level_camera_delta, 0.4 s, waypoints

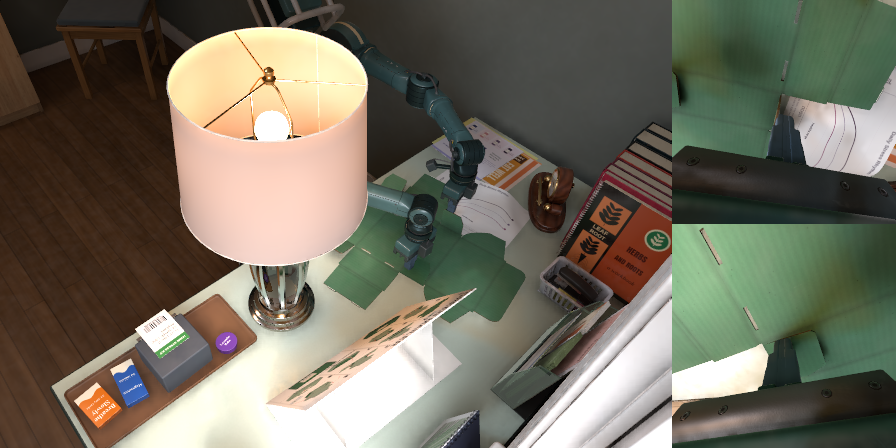R 247 1117 849, -1 100 -2, 72 2 69, 0. L 372 1065 1007, 0 100 1, 59 -1 81, 0. Base. Camera 1136, 3 75 66, 100 -5 0

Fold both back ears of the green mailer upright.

R500506501500499501500 L475530465500500500500 B500500500
